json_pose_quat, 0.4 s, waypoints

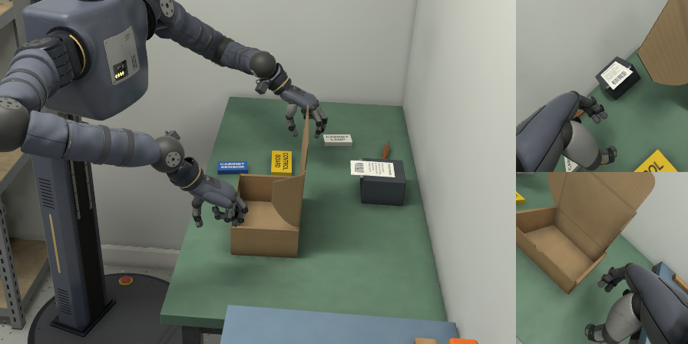R 484 -224 935, -6 9 -99, 83 56 0, 62, tips 15 8 124, 23 85 126, 6 85 125, -10 40 66, -22 39 60. L 510 279 924, 14 3 -99, -98 -15 -14, 45, tips 15 -17 124, 24 -77 125, 6 -77 125, -10 -40 66, -21 -39 60. Base. Camera 1041 -1336 1785, -33 80 -50, 92 39 2
{"right": {"position": [0.484, -0.224, 0.935], "rotation": [0.046, -0.471, -0.881, -0.024], "gripper": 0.062, "thumb": [0.015, 0.008, 0.124], "index": [0.023, 0.085, 0.126], "middle": [0.006, 0.085, 0.125], "ring": [-0.010, 0.040, 0.066], "little": [-0.022, 0.039, 0.060]}, "left": {"position": [0.510, 0.279, 0.924], "rotation": [0.056, -0.758, 0.649, -0.046], "gripper": 0.045, "thumb": [0.015, -0.017, 0.124], "index": [0.024, -0.077, 0.125], "middle": [0.006, -0.077, 0.125], "ring": [-0.010, -0.040, 0.066], "little": [-0.021, -0.039, 0.060]}, "base": [0.000, 0.000, 0.000]}

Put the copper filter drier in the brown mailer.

{"right": {"position": [0.484, -0.224, 0.934], "rotation": [0.046, -0.470, -0.881, -0.024], "thumb": [0.015, 0.009, 0.124], "little": [-0.021, 0.039, 0.060]}, "left": {"position": [0.621, 0.399, 0.914], "rotation": [0.021, -0.763, 0.645, -0.020], "index": [0.023, -0.077, 0.125]}}
